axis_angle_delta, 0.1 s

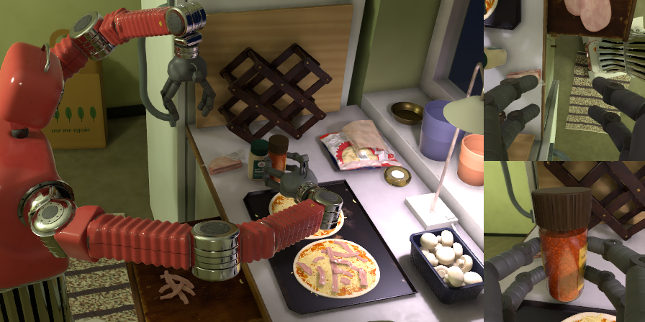R 648 -262 998, 18 97 -13, 98 -19 -1, 41, tips 18 -29 146, 18 28 145, -18 27 145, -18 -27 147. L 468 -107 1134, -2 -10 -99, -97 25 0, 57, tips 18 37 146, 18 -36 147, -18 -36 147, -18 36 146. Camera -216 -1250 1966, 48 64 -59, 82 -57 5

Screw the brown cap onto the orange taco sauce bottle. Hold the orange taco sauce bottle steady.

right position: 5.0 1.7 -1.2; rotation: -0.02 -0.03 -1.00 6.4; gripper: 2.6; thumb: 0.0 3.6 -1.6; index: 0.0 -4.6 -2.4; middle: 0.0 -4.6 -2.4; ring: 0.0 4.9 -2.8
left position: 0.0 0.0 0.0; gripper: 5.6; thumb: 0.0 0.0 0.0; index: 0.0 0.0 0.0; middle: 0.0 0.0 0.0; ring: 0.0 0.0 0.0
